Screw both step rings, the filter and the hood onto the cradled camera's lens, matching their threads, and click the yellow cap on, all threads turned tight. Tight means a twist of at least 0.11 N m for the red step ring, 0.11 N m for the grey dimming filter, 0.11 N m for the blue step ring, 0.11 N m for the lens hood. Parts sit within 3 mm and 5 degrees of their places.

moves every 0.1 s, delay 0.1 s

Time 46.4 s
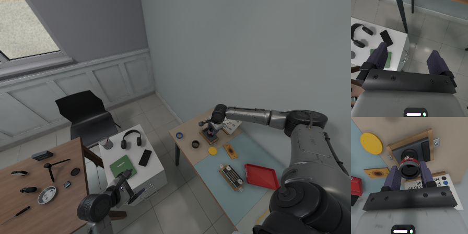C550 R561668360500600500470500595046e622591316 L452652280543572555565517426094e456660188

R500502500500558500500
R500502500500557500500
R500502500500557500500
R500502501499558500500
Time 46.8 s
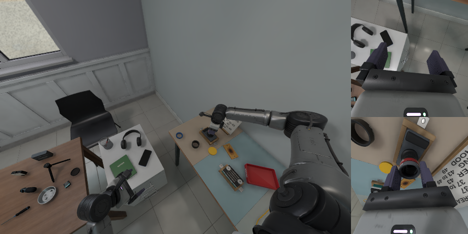C550 R561668360500600500550500587046e623592315 L452652280543572555565517426094e456660188

R501502501500558500500
R501502500500558500500
R501502500500558500500
R500502500500558500500
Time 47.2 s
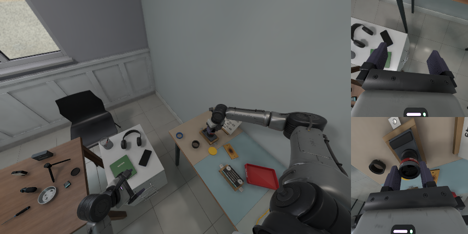C550 R562668360500600500598500520046e623593315 L452652280543572555565517426094e456660188

R501502500500558500500
R501502500500558500500
R501502500500558500500
R501502500500558500500
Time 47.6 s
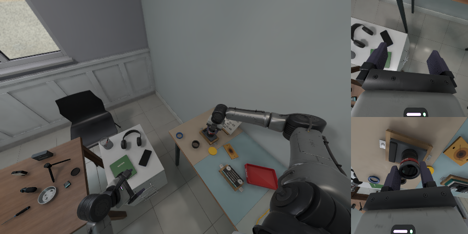C550 R562668360500600500581500441046e623595314 L452652280543572555565517426094e456660188

R501502500500557500500
R501502500500557500500
R501502499500557500500
R501502499500544500500
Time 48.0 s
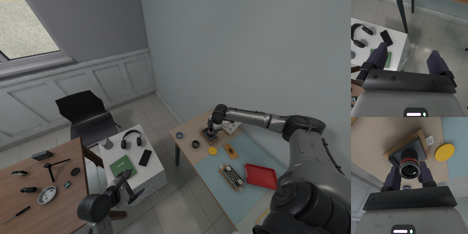C550 R562668360500600500511500401046e623597313 L452652280543572555565517426094e456660188

R500502500500526500500
R500502500500516500500
R501502500500513500500
R501502500500513500500
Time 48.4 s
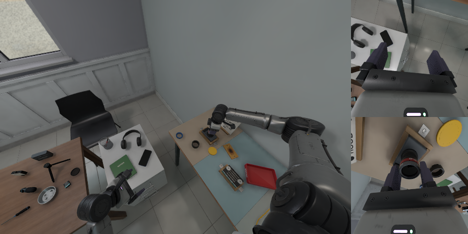C550 R562668360500600500473500404046e623598312 L452652280543572555565517426094e456660188

R500502500500513500500
R497502500500512500500e497522492
R498502500500512500500e494548479
R500502500500513500506e490560472
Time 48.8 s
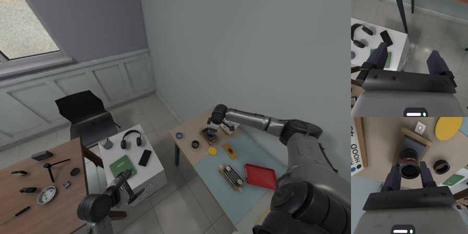C550 R561668360500600500457500410046e623601311 L452652280543572555565517426094e456660188

R501502499500511500500e489545478
hold
hold
hold
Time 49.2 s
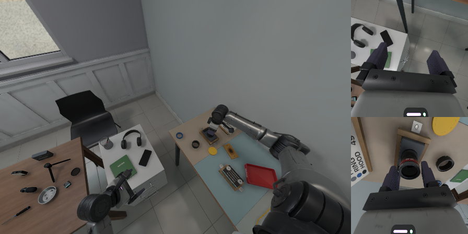C550 R562669360500600500447500415052e620619303 L452652280543572555565517426094e456660188

hold
R500500500500477500500
R500499500500454500500
R501499501500444500500
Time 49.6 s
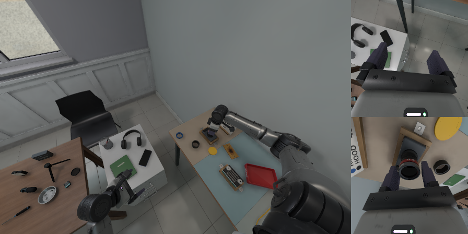C550 R562669360500600500467500405052e620617303 L452652280543572555565517426094e456660188

R500499501500444500500
R500499500500443500500
R500499500500443501500
R500499500500443500500
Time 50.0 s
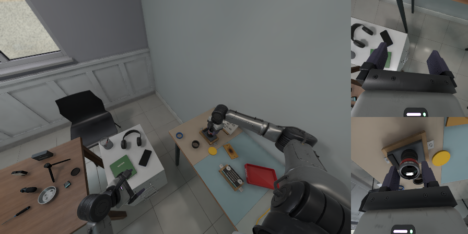C550 R562669360500600500548500412052e622610307 L452652280543572555565517426094e456660188

R500499500500444500500
R499499500500444500500
R500500500500443500500
R500500500500443500500
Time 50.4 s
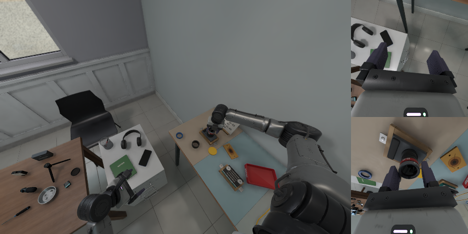C550 R561668360500600500597500477052e623603310 L452652280543572555565517426094e456660188

R500500500500444500500
R500500500500444500500
R500500500500443500500
R500500500500443500500
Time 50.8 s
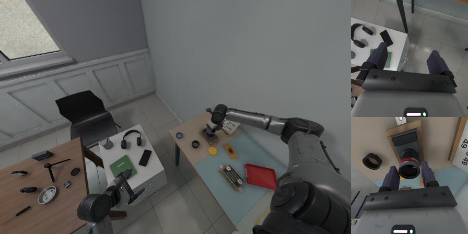C550 R562668360500600500582500557052e623599312 L452652280543572555565517426094e456660188

R500500500500443500500
R500500500500443500500
R500500501500444500500
R500500500500444500500
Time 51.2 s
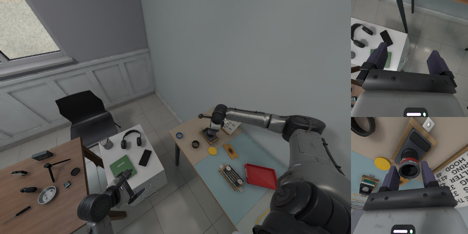C550 R562668360500600500513500599052e623597313 L452652280543572555565517426094e456660188

R500500500500444500500
R500500500500443500500
R500500500500443500500
R500500500500443500500
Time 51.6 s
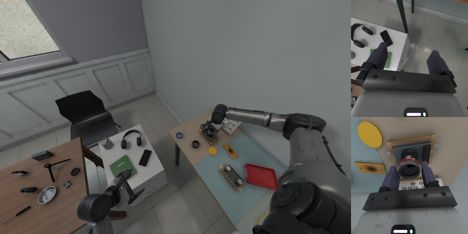C550 R562669360500600500435500576052e623595314 L452652280543572555565517426094e456660188

R500500500500443500500
R500500500500444500500
R500500500500444501500
R500500500500443501500
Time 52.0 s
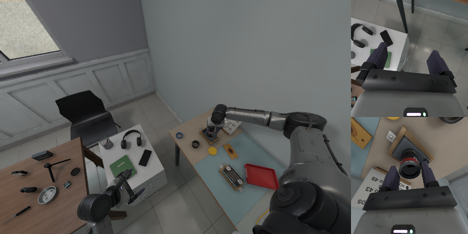C550 R562668360500600500400500503052e623593315 L452652280543572555565517426094e456660188

R500500500500447500500
R500500500500467500500
R500500500500487500500
hold
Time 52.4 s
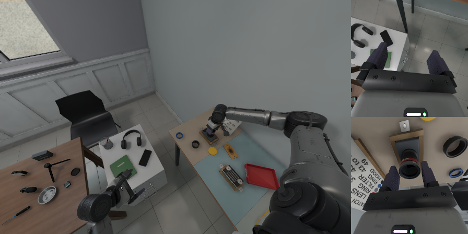C550 R562668360500600500417500445052e623592315 L452652280543572555565517426094e456660188

R500500500500500500497
hold
hold
R500500500500501500497
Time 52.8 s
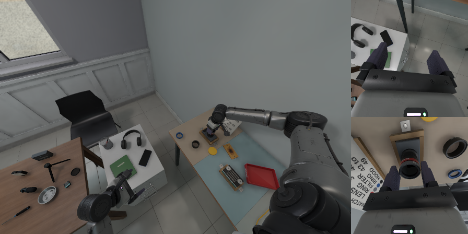C550 R562668360500600500417500444049e623592315 L452652280543572555565517426094e456660188

R500500500500501500497
R500500500500500500497
R500500500500500500497
R500500500500500500497
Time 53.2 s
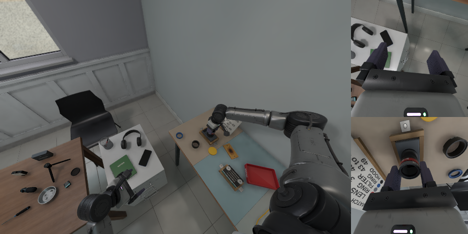C550 R562669360500600500417500445046e623592315 L452652280543572555565517426094e456660188

R500500500500504500500
R500500500500523500497
R500500500500544500500
R500500500500554500500
